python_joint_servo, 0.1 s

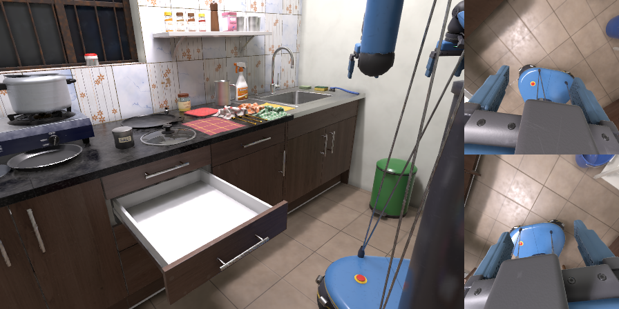R joints -13 -3 126 -3 -111 12, 424 -150 1048, 22 0 -98, -1 -100 0, 94. L joints -12 -3 126 -3 -111 11, 423 151 1048, 21 0 -98, 1 -100 0, 94. Torso joints 825. Base. Camera -836 498 1182, 91 16 -37, 16 -99 -4
right.servo_j([-0.222, -0.059, 2.202, -0.052, -1.929, 0.204])
right.gripper.move(0.094)
left.servo_j([-0.215, -0.057, 2.201, -0.050, -1.935, 0.200])
left.gripper.move(0.094)
torso.move(0.825)
base.move(0.000, 0.000, 0.000)

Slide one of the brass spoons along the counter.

right.servo_j([-0.224, -0.059, 2.203, -0.054, -1.929, 0.206])
left.servo_j([-0.213, -0.059, 2.202, -0.049, -1.934, 0.199])
base.move(0.026, 0.001, 0.128)
